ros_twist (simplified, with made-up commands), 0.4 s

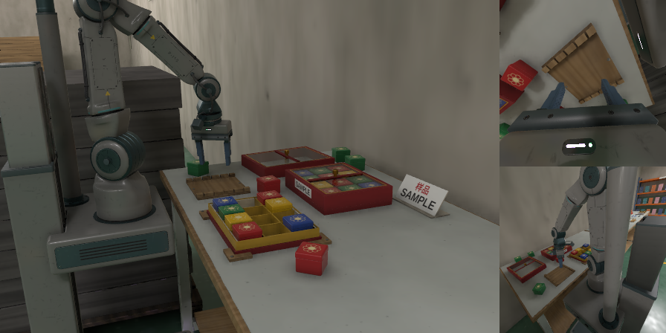R 336 77 94, 8 13 -99, -85 53 0, 70. Base. Camera 21 -1240 453, 29 92 -27, 95 -31 -3

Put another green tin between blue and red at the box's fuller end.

twist: {linear: {x: -0.013, y: 0.238, z: -0.012}, angular: {x: -0.15, y: 0.12, z: -0.56}}
gripper: {position: 0.070}
cmd_vel: {linear: {x: 0.000, y: 0.000}, angular: {z: 0.000}}
